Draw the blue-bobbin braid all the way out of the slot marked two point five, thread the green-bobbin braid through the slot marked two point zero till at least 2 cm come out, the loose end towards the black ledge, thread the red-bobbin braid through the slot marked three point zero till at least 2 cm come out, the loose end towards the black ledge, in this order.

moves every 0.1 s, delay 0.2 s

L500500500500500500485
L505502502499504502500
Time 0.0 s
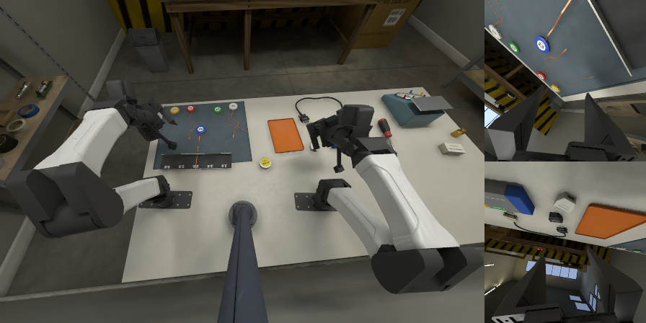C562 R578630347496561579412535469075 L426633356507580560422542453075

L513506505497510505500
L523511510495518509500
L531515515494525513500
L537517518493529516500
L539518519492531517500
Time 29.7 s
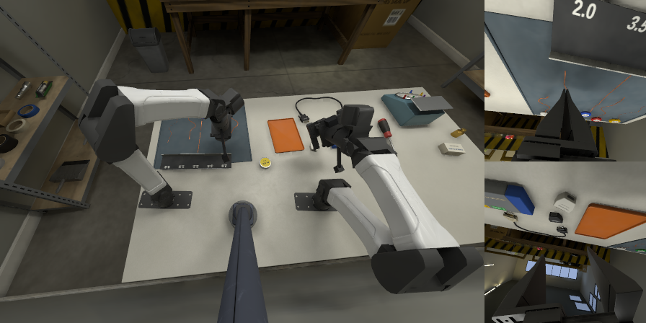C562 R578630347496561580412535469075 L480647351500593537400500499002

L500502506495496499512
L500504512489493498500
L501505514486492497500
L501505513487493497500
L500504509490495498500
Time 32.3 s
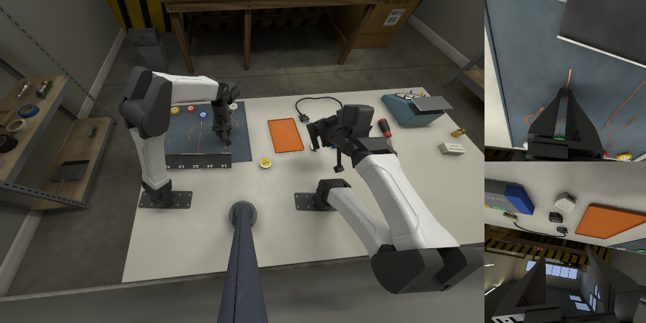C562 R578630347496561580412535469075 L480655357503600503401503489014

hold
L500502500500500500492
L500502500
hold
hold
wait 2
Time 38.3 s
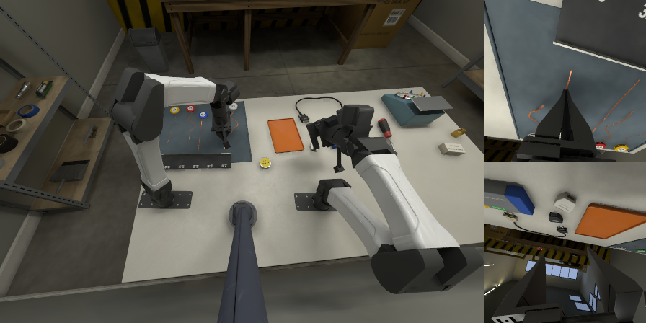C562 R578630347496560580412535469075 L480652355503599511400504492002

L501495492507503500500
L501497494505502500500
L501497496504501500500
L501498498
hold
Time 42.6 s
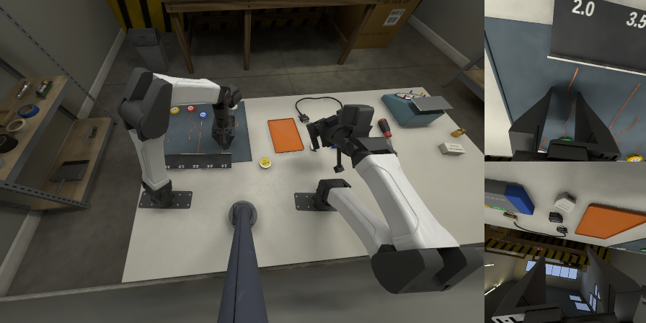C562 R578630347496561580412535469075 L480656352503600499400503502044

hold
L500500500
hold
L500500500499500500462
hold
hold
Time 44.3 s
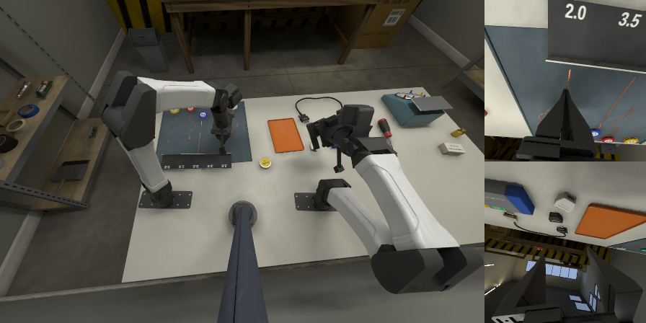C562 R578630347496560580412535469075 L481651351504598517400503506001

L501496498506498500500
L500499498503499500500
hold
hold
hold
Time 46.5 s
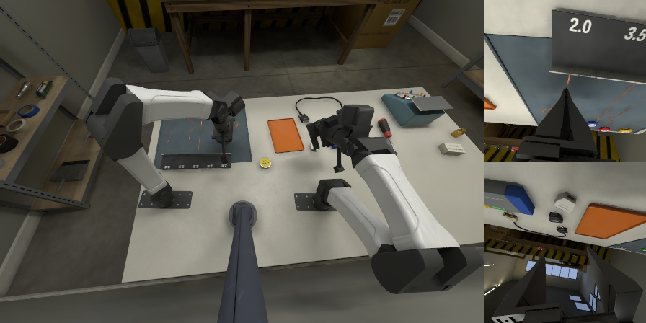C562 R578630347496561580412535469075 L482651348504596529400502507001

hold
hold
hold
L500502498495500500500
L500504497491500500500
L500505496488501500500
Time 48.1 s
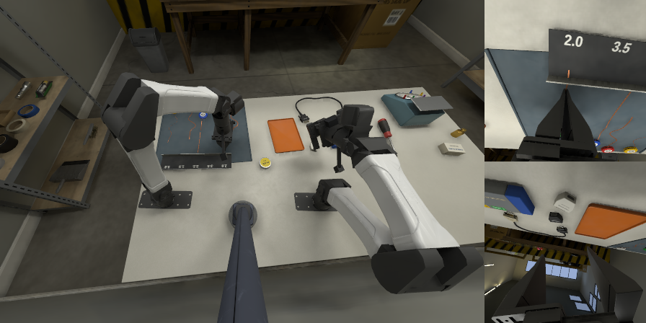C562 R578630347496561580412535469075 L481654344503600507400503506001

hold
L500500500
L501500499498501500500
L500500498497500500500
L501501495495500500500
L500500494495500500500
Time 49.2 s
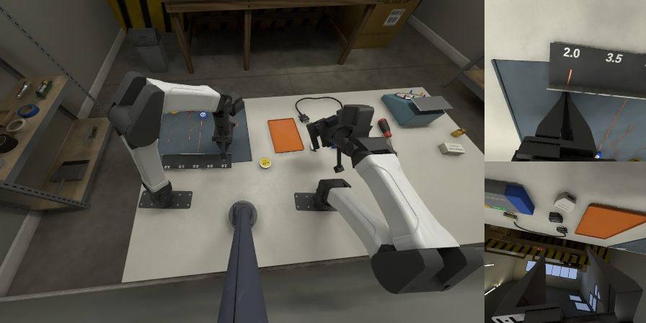C562 R578630347496561580412535469075 L481654341504600497400504506001

hold
L501500500
L501500500499500500522
hold
hold
hold
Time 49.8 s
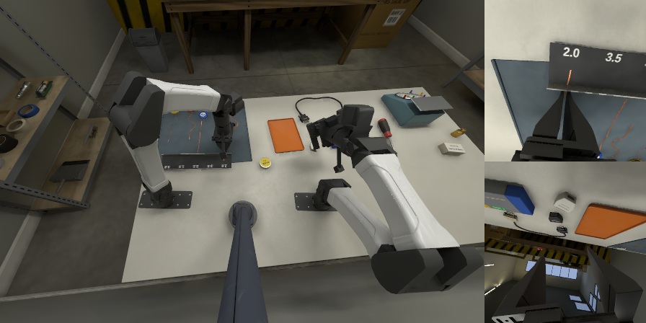C562 R578630347496561580412535469075 L481654341503600496400504506018

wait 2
L499492502
L496483506500499500500
L486478515500498499500
L474478522500498499500
L462484528500497500500
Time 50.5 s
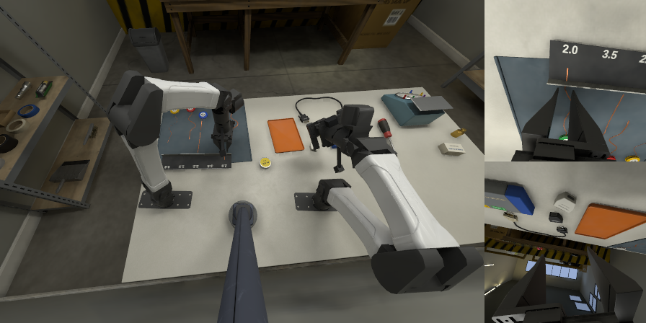C562 R578630347496561580412535469075 L480651342503600496400503506023

L456490530500497500490
L454495530
L453497531500498499500
L452501531499498500500
L452503530499497500500
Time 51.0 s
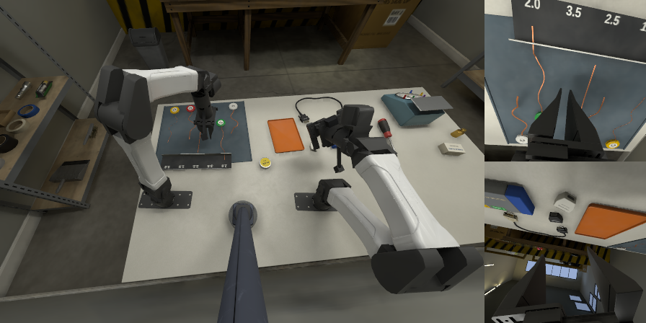C562 R578630347496561580412535469075 L462646355503600496400503502013

L459505525
L466506521499498500500
L475506515499498500500
L480506512
L486505508499499500500
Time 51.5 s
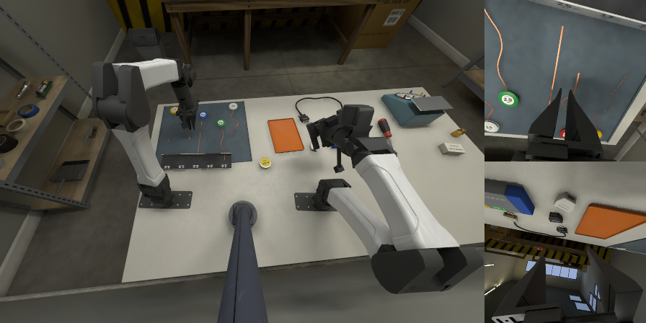C562 R578630347496561579412535469075 L443647368503600496400503498013

L490504506
hold
L497501502
hold
hold
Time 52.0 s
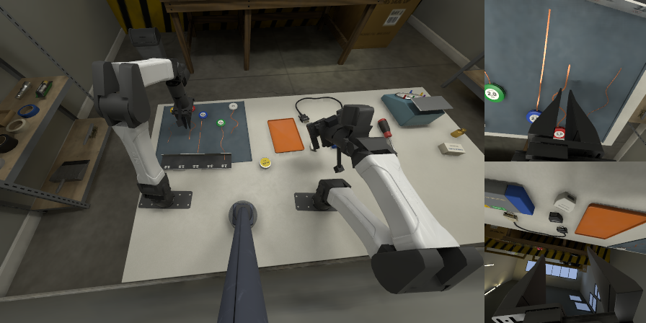C562 R578630347496561580412535469075 L438649371503600495400503497013

L498511501500497500500
L498520502500495500500
L498523501
L499518500
L500512500
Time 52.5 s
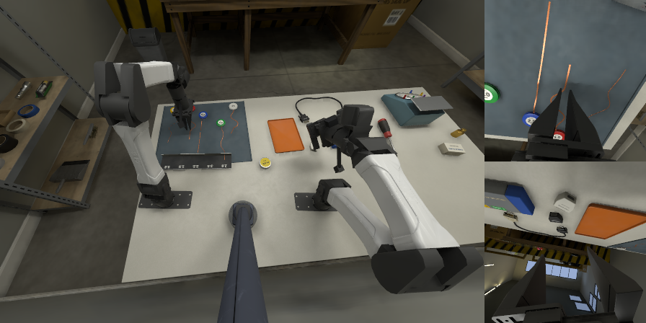C562 R578630347496561580412535469075 L437653372504600496400503493013

L500508499
L499506499
L499504499
hold
hold
L500506499499499500500
L500508499
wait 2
L499507499499499500492
hold
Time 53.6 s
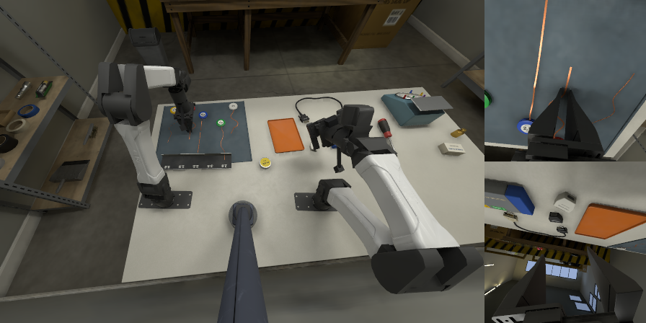C562 R578630347496561580412535469075 L437657372503600496400503493013

L501507499
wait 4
L500502499
L500497499
L500492499
L499489500
L499487500
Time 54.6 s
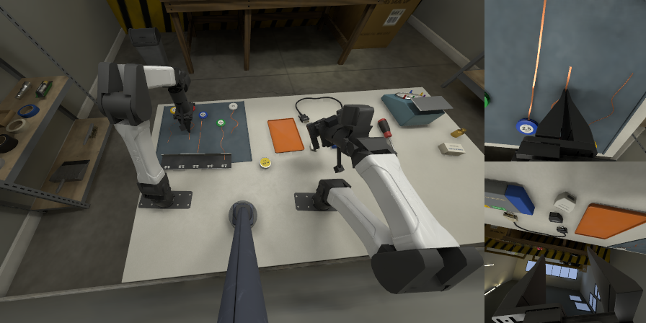C562 R578630347496561580412535469075 L437656371503600495400503492001

L498487499
L498488499
L498491499
hold
hold
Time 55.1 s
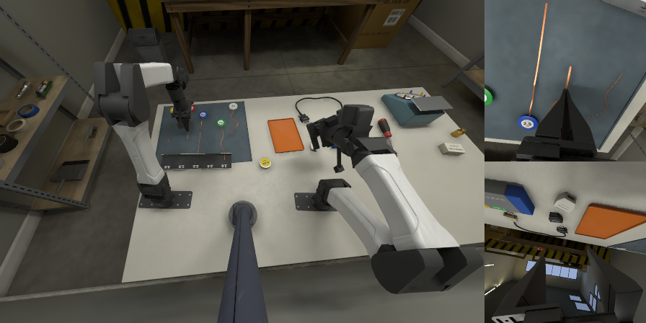C562 R578630347496561580412535469075 L436652370503600495400502492001

hold
L496496496503501500500
L491495492506502500500
L486494485510502500500
L481494482512503501500
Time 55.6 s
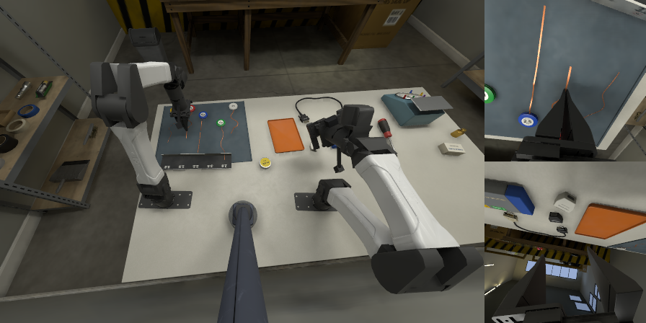C562 R578630347496561580412535469075 L435651369503600497400503493001

L478493478514504501500
L478493478515504501500
L478493477515504501500
L480495477514503501500
L485497479510502501500
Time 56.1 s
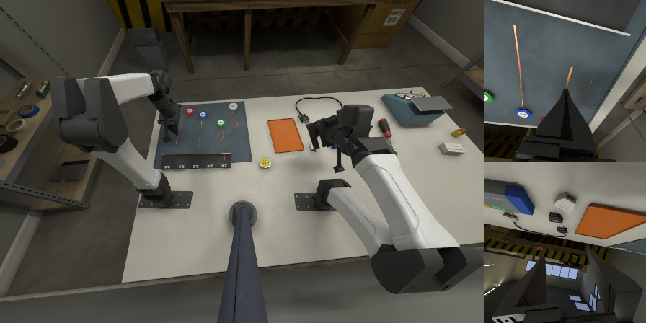C562 R578630347496561580412535469075 L426648361502598518400503498001

L491500481
L496502486502501500500
L498502489
L500501493
L500500495
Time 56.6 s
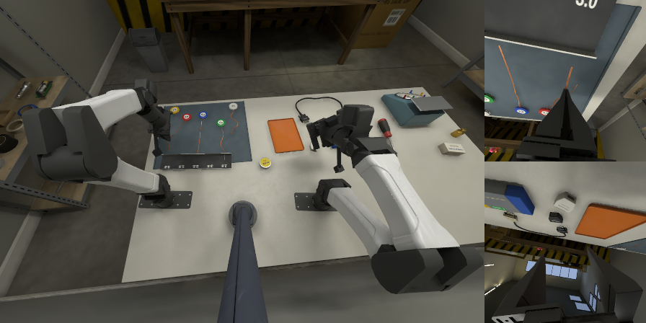C562 R578630347496561580412535469075 L421647353502596529400502501001

hold
hold
hold
L500504495500496500500
L499507492500493500500
L499507493500493500500
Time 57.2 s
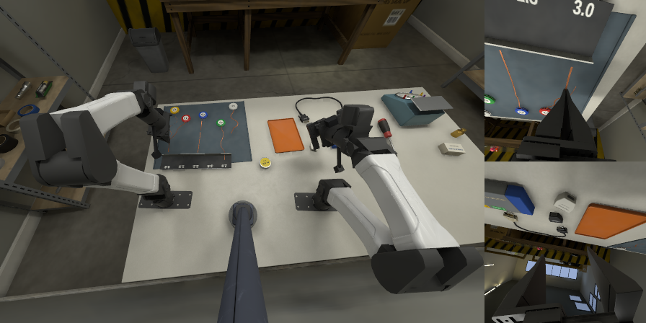C562 R578630347496561580412535469075 L421647351502596530400502501001

L500503497500497500500
hold
hold
L499502499500500501500
L499503498499501501500
hold
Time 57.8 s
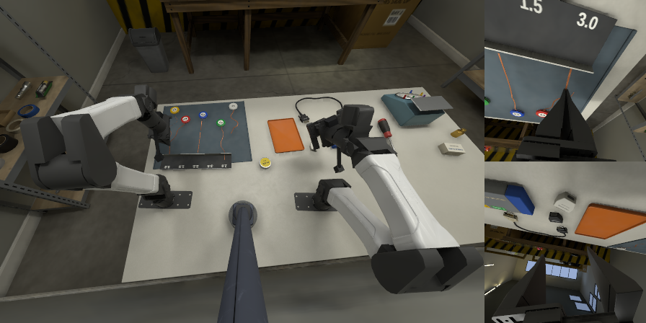C562 R578630347496561580412535469075 L421649349500596529400502495001

L499502498
hold
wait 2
L499502498
L499503497499500500500
L500503496
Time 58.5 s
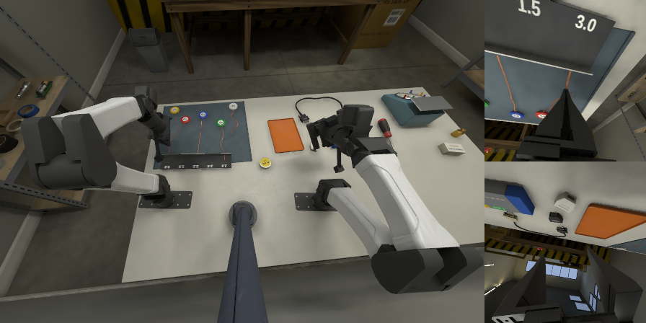C562 R578630347496561580412535469075 L421650348500596529400501495001

L500502497499500500500
L500502497
hold
L499501498499500500500
hold
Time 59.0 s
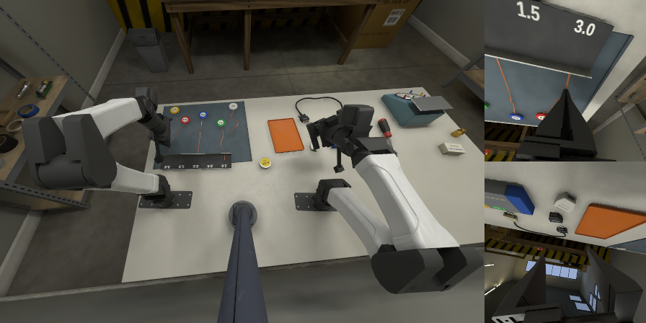C562 R578630347496561580412535469075 L421651347500596528400501496001

L500501499
L500503498496500500500
L500505496493500500500
L500506496491500500500
L500504497491500500500
hold
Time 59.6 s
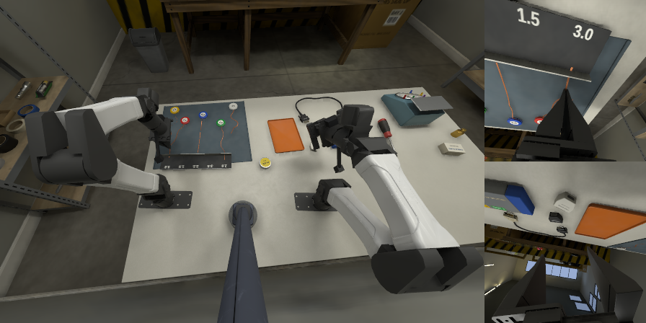C562 R578630347496561580412535469075 L421652346500598522400501496001

hold
L500500499
hold
L501500499499500500500
L501501497497500500500
L502502494495500500500
L501502492494500500500
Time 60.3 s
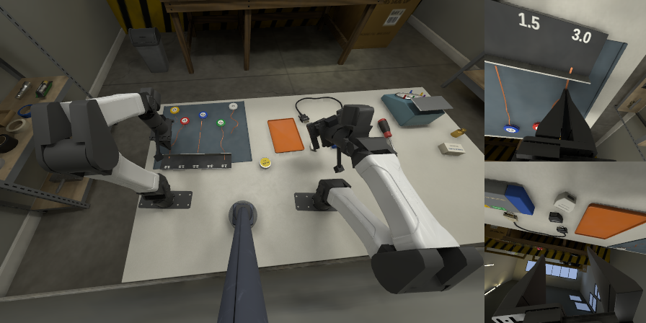C562 R578630347496561580412535469075 L421653346501599515400501495001

L501501493495500500500
L501500495
L500500498498500501500
L500500500499500501500
hold
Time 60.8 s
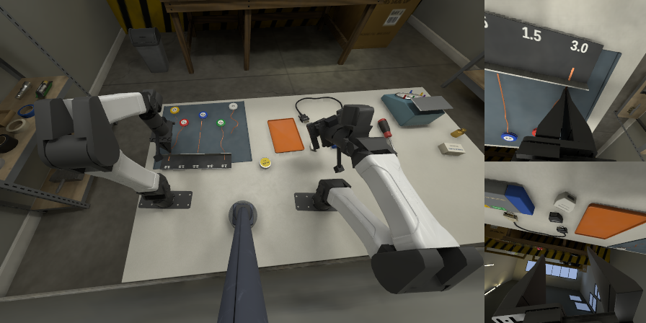C562 R578630347496561580412535469075 L421654343501600508400501495001

L500499499
L499499497498500500500
L499499495496500500500
L499499494495501500500
L499500494495500500500
L499500495496500500500
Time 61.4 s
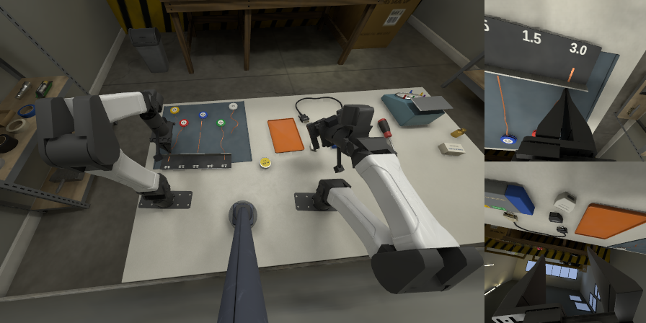C562 R578630347496561580412535469075 L421654341501600506400501495001

hold
hold
hold
L499499500499500501515
hold
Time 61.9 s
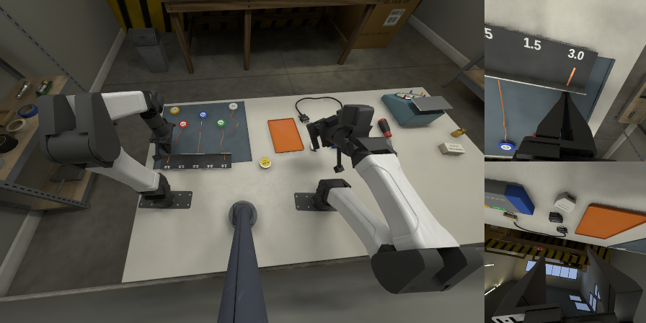C562 R578630347496561580412535469075 L421654340501600501400501496001

hold
hold
L499500500500500500500
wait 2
L500488504505500501500
L499475509511500501540
L498465514516499501540
L499463517517500501532
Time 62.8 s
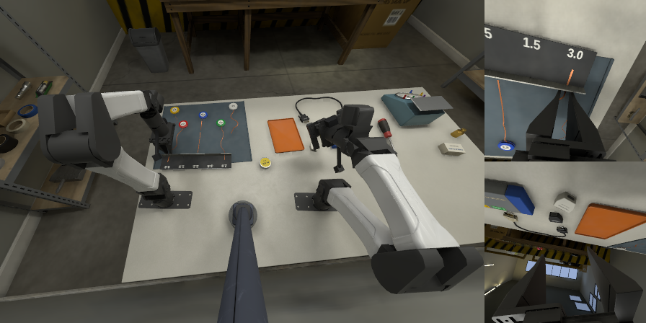C562 R578630347496561580412535469075 L421653340500600502400501496016

L500467516514500501500
L500471514512500500500
L499478511509499500500
L500484508507500500500
L500490505
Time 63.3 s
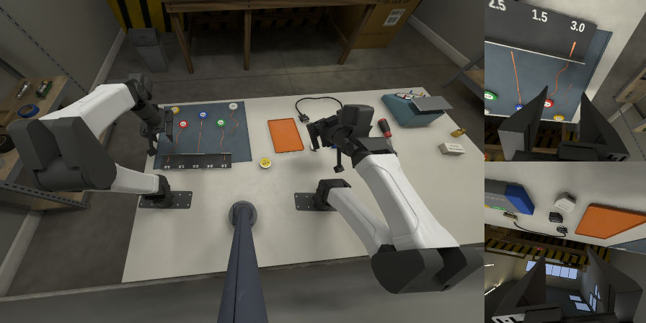C562 R578630347496561580412535469075 L421638347499597525400500496060

hold
hold
hold
hold
hold
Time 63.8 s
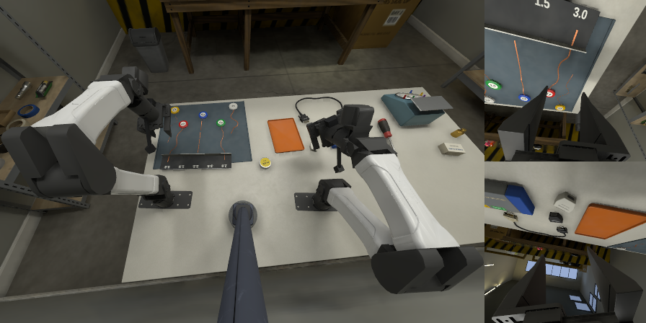C562 R578630347496561580412535469075 L420634349499595531400500496060

hold
hold
hold
hold
hold
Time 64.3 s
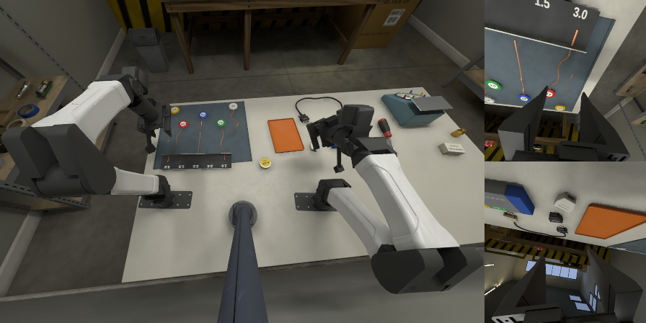C562 R578630347496561580412535469075 L420634349499595531400500496060

hold
hold
hold
hold
hold
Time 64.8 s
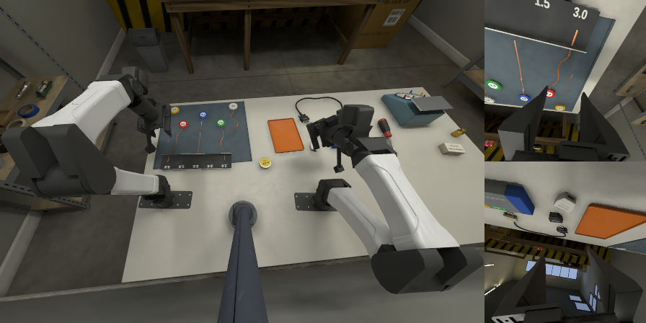C562 R578630347496561580412535469075 L420634349499595531400500496060

done
